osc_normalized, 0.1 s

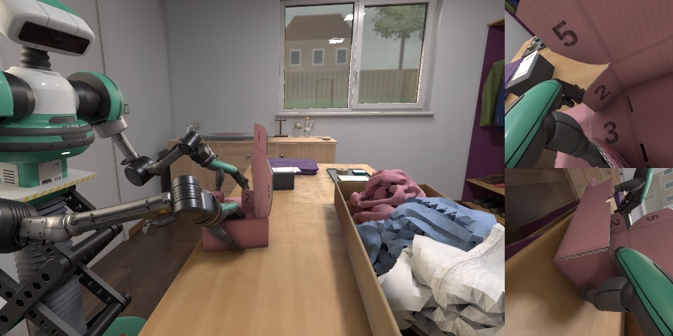R 586 -102 816, 44 21 -87, -19 97 14, 5, tips 14 47 124, 20 66 124, 4 68 124, -12 70 122, -27 72 109. L 520 185 844, 12 -2 -99, -86 -49 -9, 96, tips 16 9 124, 21 -103 125, 4 -103 125, -12 -104 122, -28 -102 103. Base. Camera 709 -684 1131, -13 97 -21, 99 13 -1

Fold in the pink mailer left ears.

[0.000, 0.000, 0.000, 0.000, 0.000, 0.000, 1.00, 0.000, 0.000, 0.000, 0.000, 0.000, 0.000, 0.000, 0.000, 0.000, 0.000, 0.000, 0.000, 0.000, 0.000, 0.000, 0.002, -0.067, 0.007, -0.012, 0.009, -0.103, -1.00, 0.000, 0.000, 0.000, 0.000, 0.000, 0.000, 0.000, 0.000, 0.000, 0.000, 0.000, 0.000, 0.000, 0.000, 0.000, 0.000, 0.000, 0.000]
